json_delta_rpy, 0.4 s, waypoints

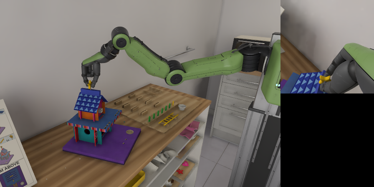R 575 -638 1146, 13 -3 -99, 31 -95 7, 0, tips 15 36 125, 16 58 125, 7 44 68, -10 41 61. Base. Camera 1073 -15 1439, -74 -55 -39, -61 79 3

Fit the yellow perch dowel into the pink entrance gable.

{"arm": {"position": {"x": 0.7, "y": -0.1, "z": 0.6}, "rotation": {"roll": -0.3, "pitch": 0.3, "yaw": 0.0}, "grip": 0.12, "thumb": {"thumb_x": 0.0, "thumb_y": -8.9, "thumb_z": -0.1}, "index": {"index_x": -1.1, "index_y": 7.5, "index_z": -0.1}, "middle": {"middle_x": 0.0, "middle_y": 0.0, "middle_z": 2.0}, "ring": {"ring_x": 0.0, "ring_y": -1.0, "ring_z": 3.7}}, "base": {"forward": 0.2, "left": 0.0, "turn_left": 0.0}}
